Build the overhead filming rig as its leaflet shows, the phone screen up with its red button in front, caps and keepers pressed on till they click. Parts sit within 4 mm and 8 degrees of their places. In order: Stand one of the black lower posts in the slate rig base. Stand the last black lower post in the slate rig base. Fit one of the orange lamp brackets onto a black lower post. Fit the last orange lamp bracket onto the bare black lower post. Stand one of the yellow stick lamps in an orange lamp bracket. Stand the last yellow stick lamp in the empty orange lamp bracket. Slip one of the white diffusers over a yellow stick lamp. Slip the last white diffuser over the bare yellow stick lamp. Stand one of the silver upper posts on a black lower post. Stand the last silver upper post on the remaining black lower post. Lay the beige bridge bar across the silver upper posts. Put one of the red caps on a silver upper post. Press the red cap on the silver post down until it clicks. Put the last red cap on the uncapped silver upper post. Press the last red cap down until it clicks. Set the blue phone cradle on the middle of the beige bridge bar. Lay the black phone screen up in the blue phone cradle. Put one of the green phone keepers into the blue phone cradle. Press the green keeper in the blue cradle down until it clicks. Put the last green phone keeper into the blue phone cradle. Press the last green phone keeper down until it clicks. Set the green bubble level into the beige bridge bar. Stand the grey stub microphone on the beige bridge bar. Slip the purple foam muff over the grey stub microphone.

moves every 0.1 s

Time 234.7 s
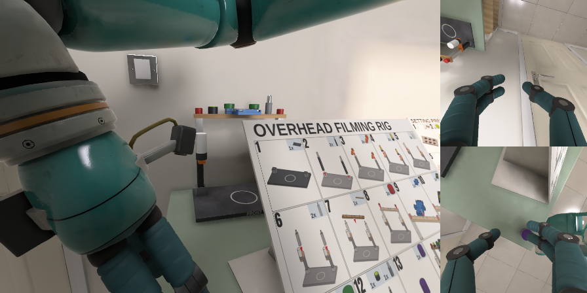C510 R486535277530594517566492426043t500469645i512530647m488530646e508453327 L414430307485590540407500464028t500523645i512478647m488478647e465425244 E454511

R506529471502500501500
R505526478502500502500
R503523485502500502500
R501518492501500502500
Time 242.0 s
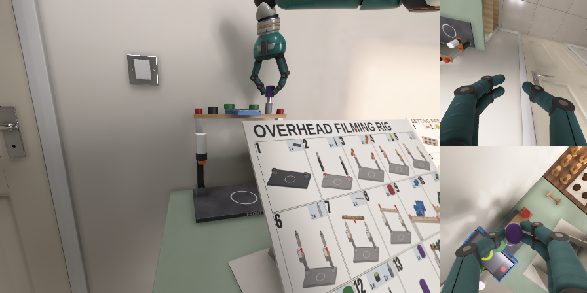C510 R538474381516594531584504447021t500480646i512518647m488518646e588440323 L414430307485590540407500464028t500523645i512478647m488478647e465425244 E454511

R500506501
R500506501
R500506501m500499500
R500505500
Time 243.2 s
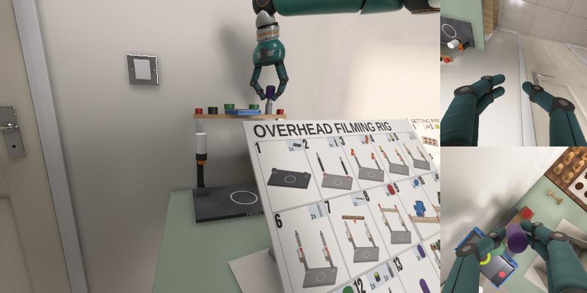C510 R538477381516594531584504446021t500480646i512518647m488518647e589441323 L414430307485590540407500464028t500523645i512478647m488478647e465425244 E454511

R500489500
R500491500i500498499
hold
hold
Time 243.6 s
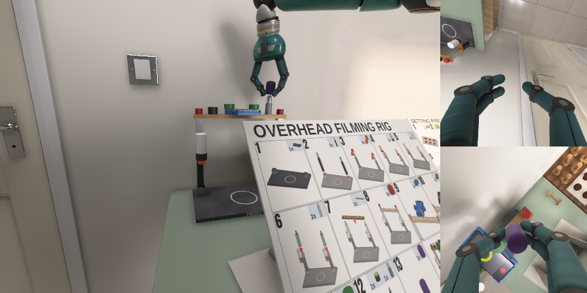C510 R538474381516594531584504447021t500480646i512518647m488518647e588440323 L414430307485590540407500464028t500523645i512478647m488478647e465425244 E454511

R500500500
R500500500499500500500
R500499500497500500500
R500499500494500501500
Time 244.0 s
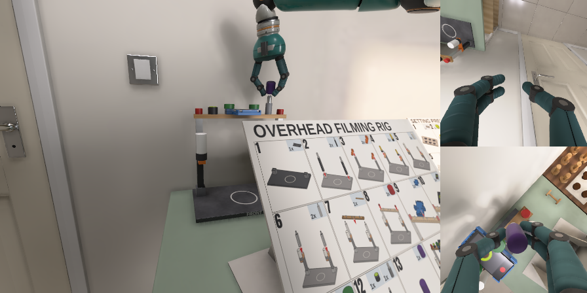C510 R538474381515595528584502447021t500480646i512518647m488518647e588440324 L414430307485590540407500464028t500523645i512478647m488478647e465425244 E454511

R500499501491500502500
R501499502490500501500
R501500502489500501500e488495504
R501501501489500502500
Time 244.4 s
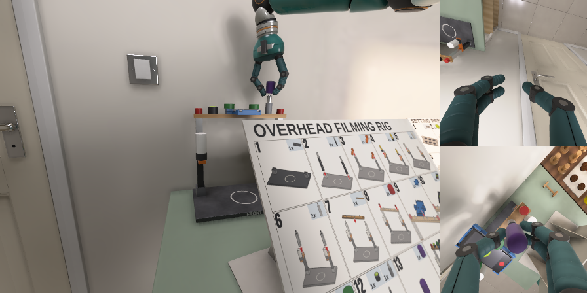C510 R538474381513598513585496447021t500480646i512518647m488518647e584438326 L414430307485590540407500464028t500523645i512478647m488478647e465425244 E454511

R501501501490500502500
R501502502490499501500
R500502501492499500500
R500502501494500500500
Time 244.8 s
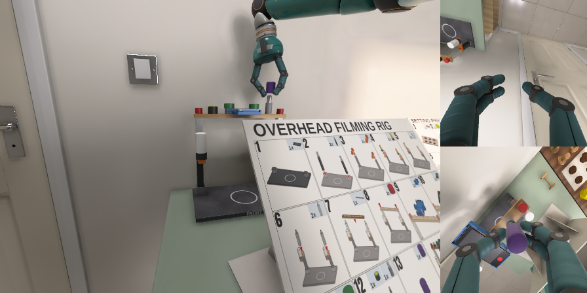C510 R538474381511599500585490449021t500480646i512518647m488518647e579438327 L414430307485590540407500464028t500523645i512478647m488478647e465425244 E454511

hold
hold
hold
R500500500499500501500
R500500500498500502500
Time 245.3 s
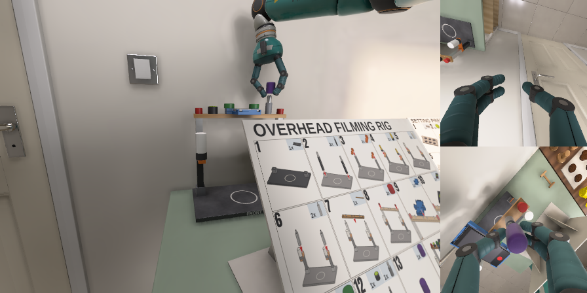C510 R538474381511599498585490449021t500480646i512518647m488518647e578438328 L414430307485590540407500464028t500523645i512478647m488478647e465425244 E454511

R499501501498500502500
R499501501498500501500
R500502500
R500503500
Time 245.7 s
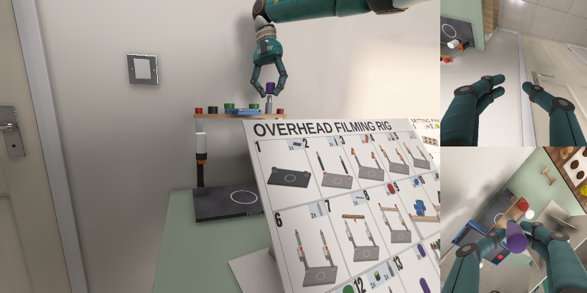C510 R538475382509599495585490449021t500480646i512518647m488518647e577438328 L414430307485590540407500464028t500523645i512478647m488478647e465425244 E454511

R500504500500500501500
R500504500
R500503500500500500500
R500503500
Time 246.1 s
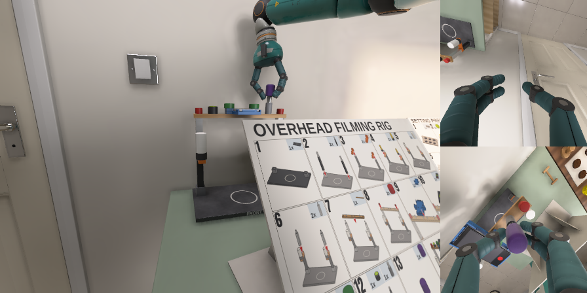C510 R538476382508600495586490449021t500480646i512518647m488518647e578438328 L414430307485590540407500464028t500523645i512478647m488478647e465425244 E454511

R500503500
hold
hold
hold
